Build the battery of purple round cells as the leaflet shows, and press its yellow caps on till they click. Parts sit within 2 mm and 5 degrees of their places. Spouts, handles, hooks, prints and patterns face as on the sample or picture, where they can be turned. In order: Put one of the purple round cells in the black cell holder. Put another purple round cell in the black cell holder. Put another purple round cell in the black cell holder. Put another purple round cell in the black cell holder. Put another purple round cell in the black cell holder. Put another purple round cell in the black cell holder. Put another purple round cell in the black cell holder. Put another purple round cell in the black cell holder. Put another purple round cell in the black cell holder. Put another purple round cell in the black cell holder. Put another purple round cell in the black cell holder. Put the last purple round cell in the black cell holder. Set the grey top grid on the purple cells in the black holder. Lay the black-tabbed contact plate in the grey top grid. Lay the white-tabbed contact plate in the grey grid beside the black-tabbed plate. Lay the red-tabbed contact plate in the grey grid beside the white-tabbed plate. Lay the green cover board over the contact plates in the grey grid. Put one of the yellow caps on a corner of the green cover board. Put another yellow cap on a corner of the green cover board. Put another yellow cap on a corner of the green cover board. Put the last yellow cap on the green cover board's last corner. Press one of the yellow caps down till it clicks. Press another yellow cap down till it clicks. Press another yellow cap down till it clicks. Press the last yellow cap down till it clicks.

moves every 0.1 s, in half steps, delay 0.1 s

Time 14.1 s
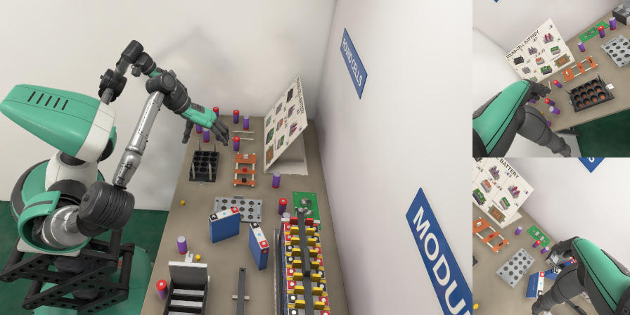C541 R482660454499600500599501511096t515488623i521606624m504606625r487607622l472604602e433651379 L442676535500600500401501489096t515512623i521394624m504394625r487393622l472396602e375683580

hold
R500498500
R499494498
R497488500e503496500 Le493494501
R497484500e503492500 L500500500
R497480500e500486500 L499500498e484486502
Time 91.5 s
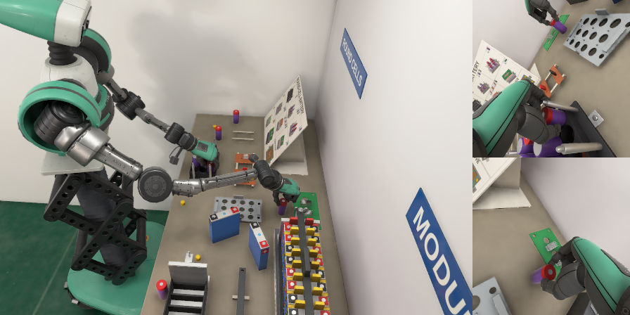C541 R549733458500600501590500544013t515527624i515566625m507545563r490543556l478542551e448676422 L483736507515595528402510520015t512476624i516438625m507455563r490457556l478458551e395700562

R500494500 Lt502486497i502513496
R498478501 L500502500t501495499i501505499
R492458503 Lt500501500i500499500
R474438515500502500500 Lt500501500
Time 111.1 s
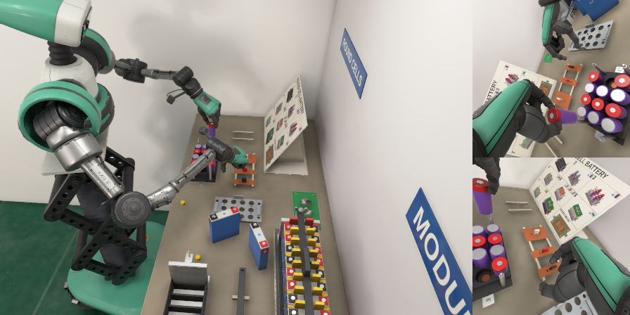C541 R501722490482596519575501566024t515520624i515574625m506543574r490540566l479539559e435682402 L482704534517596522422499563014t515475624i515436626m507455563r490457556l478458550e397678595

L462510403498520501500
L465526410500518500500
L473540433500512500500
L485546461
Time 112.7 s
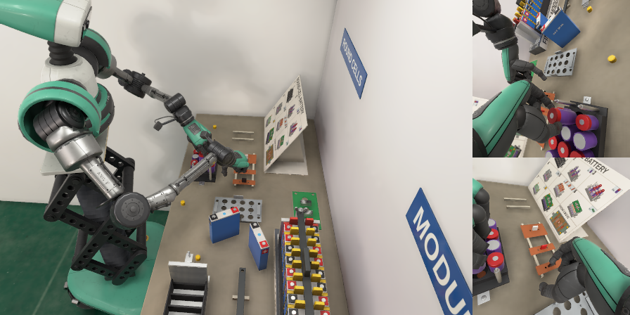C541 R502724488482596519575501566024t515520624i515574625m506543574r490540566l479539560e434682402 L475720508520596518434499575014t515475624i515436626m507455563r490457556l478458550e400687584

L500546500
L499542498e493502501
L499536498e496502501
L500520500500500500500e497502500
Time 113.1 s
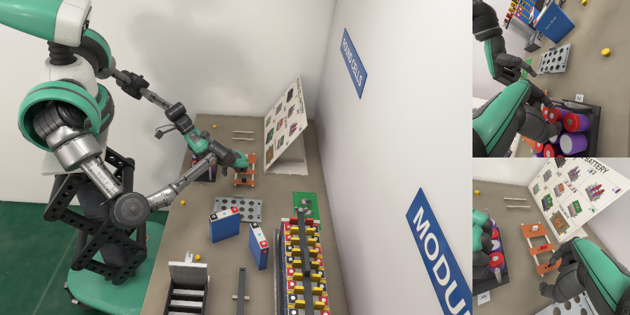C541 R502724488482596519575501566024t515520624i515574625m506543574r490540566l479539560e434682402 L474729508520596518434500575014t515475624i515436626m507455563r490457556l478458550e397689583

hold
L500498500
hold
hold
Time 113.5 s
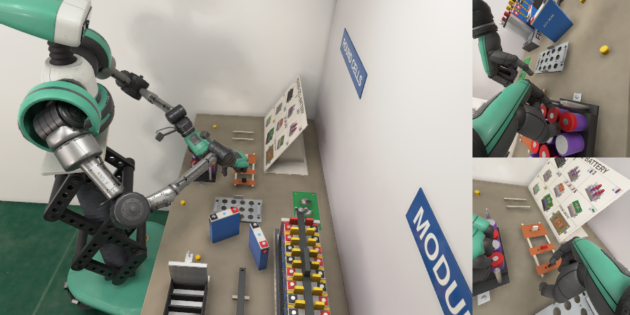C541 R502724488482596519575501566024t515520624i515574625m506543574r490540566l479539560e434682402 L474731508520596518434500575014t515475624i515436626m507455563r490457556l478458550e397689583

Rt500493501i500509500m500501505r500500501
Rt498476500i500525497m498512524r499501515l501500505
Rt499461494i503541490m497546540r497524541l499507530
Rt500454483i506544483m498577529r494565544l494541545
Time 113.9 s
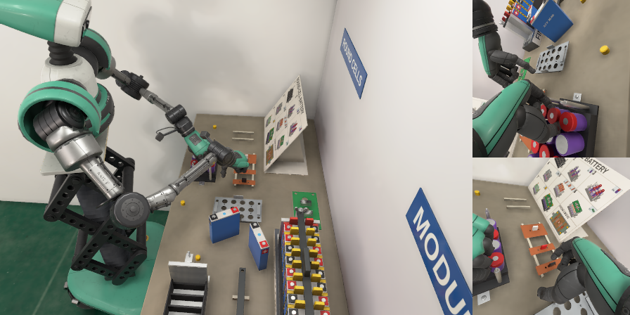C541 R502724488482596519575501566050t514505625i515591624m506549590r490540576l479538563e434682402 L474731508520596518434500575014t515475624i515436626m507455563r490457556l478458550e397689583

Rm500574508r498585521l489578524
Rt500483488i504515491m501545493r501560500l489577495
Rt500494494l494547478
Rr501512494l501515486
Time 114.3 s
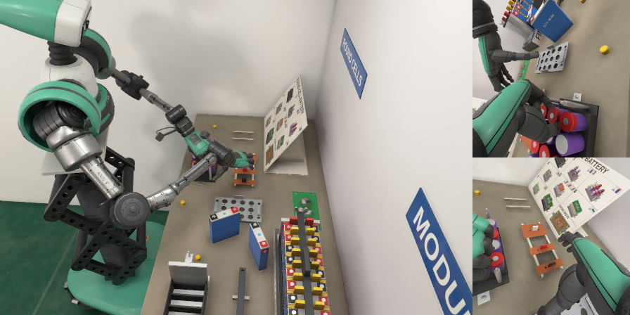C541 R502724488482596519575501566096t514465609i521629608m504628609r487622609l468617593e434682402 L474731508520596518434500575014t515475624i515436626m507455563r490457556l478458550e397689583

R500498497500498500500t501503503i500497503m500497503r500503501l505496504 Lt500486497i502514496
R503496485500492497500t501511509i500491508m500491508r500495506 L500500500t500495499i501505499
R507494469498484494500t500513510i500487510m500488510r500489509l502492508 Lt500501500i500499500
R510500457495476491500t500506505i500498501m500499500r500495504l501498501 Lt500501500i500499500
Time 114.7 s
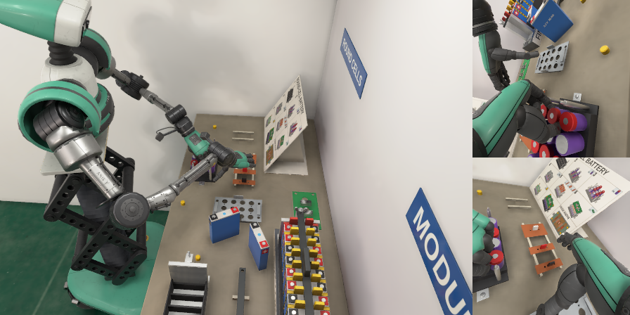C541 R502724486483597519573500568096t515471613i521624613m504624614r488623611l471618592e434681401 L475731508520596518434500575015t515476625i515435626m507455563r490457556l478458550e397689583

R510508454495468491500t500504502i500497501m500500499r500497502l500498502 Lt500502500i500498500
R510512457494464489500t500497497i500497502m500496502r500498501l500499501 L500498500t500502500i500498500
R508514461494464489500t500499499m500496504 L500494500t500505500i500493500m500500502r500501501l500501501
R506516462494464489500t500501500m500496503 L500480500t500507500i500492500m500501506r500501502l501503503
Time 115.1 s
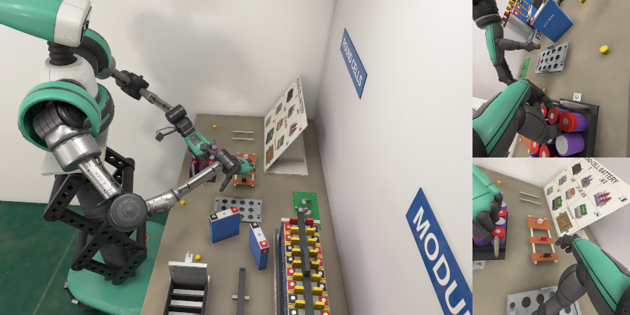C541 R504725477486598512556498583096t515475615i521618616m504620617r488618615l472615594e434679398 L474731508520596518434500575019t515478625i515433626m507455563r490457556l478458551e397689583

R505518464494464489500t500503502i500498501m500499500 L500464500t500505500m500502507r500502506l500501504
R506516465496464488500t500509504i500495502m500498501 L500442500t500502500m500501507r500501504l500501503
R507518464496464488500t500501501i501500500 L500430500t500499500m500500505r500501507l501500506
R508520461493464488500t500503501i500498501 L500434500t500497500i500501500l501501504
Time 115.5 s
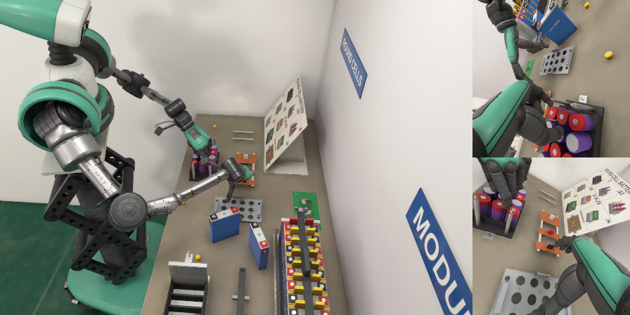C541 R506729470492600506533497594096t515480618i521614619m504617618r488617615l472614595e435677397 L475722508520596518434500575027t515483625i515425626m507457571r490459561l478460555e398687584

R506524459493466488500t500496499i500502499 L500450500m500499502r500501504l501500504
R506526462495470491500t500498499 L500472500
R505528468498478494500i500502499
R504518482498488497500 L498498501
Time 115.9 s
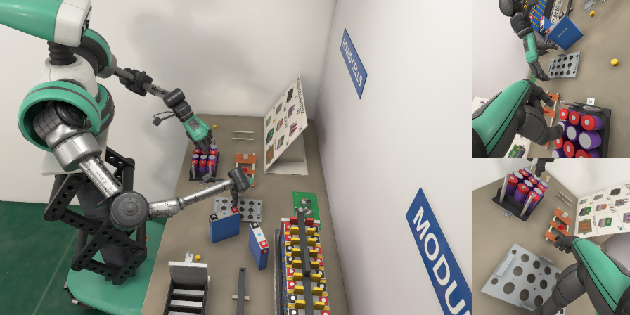C541 R507734462499600501511499599096t515478617i521615618m504617619r488617615l472614595e436677397 L475714508520596518434500575024t515481625i515426626m507456574r490460566l479461559e401685584

hold
hold
R500500500
R500502500t500502502i500498502m500498502r500497502l500498502
R500514500t500504503i500496503m500496503r500495503l500495504
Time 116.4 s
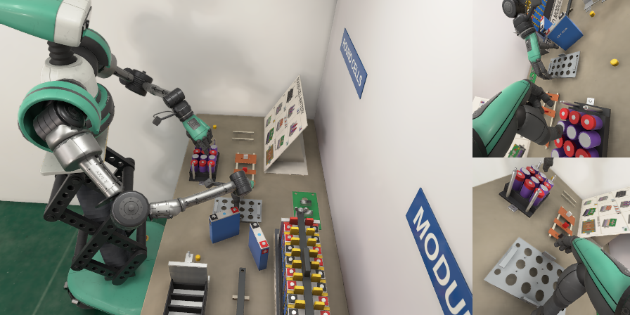C541 R508736460500600500508500600096t515478617i521616618m504617619r488617615l472614595e436677398 L474713508520596518434500575024t515480625i515426626m507456574r490460566l479461559e401685584

R500528500i500495503m500495503
R500536500t500503501i500493504m500495503r500495503l500496503
R500534500t500506503i500494503m500495503r500496503l500496503
R500522500t500506503i500494503m500495503r500496503l500496503
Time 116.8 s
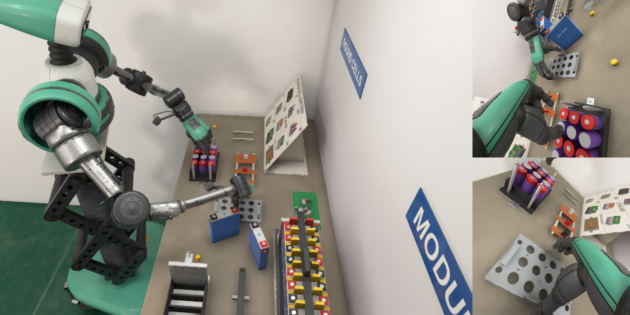C541 R508740460500600500508500600096t515481620i521611621m504612622r488612618l472609599e436678399 L474713508520596518434500575024t515480625i515426626m507456574r490460566l479461559e401685585

Ri500494503m500495502r499495502l500494504
Rt500502501i500499501m500494501r499494501l500495503
Rm500495500r500494500
Rt500504501i500499500m499500500r500495500l500497501
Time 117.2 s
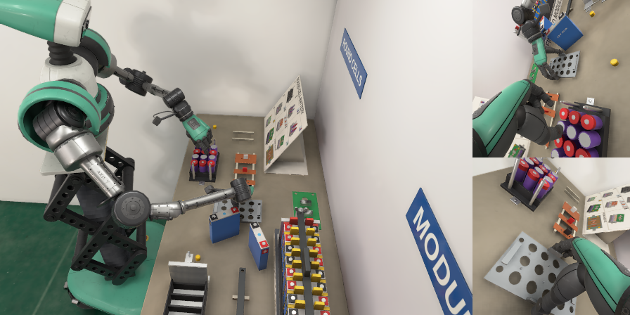C541 R508743460500600500508500600096t515483621i521608623m504606625r487606621l472603603e436679400 L474713508520596518434500575024t515480625i515426626m507456574r490460566l479461559e401685585

Rt500512504i500494502m500499500
Rt500518505i500491503m500497501
Rt500522505i500488504m500494501
R500498500t500520505m500493501 L500496500
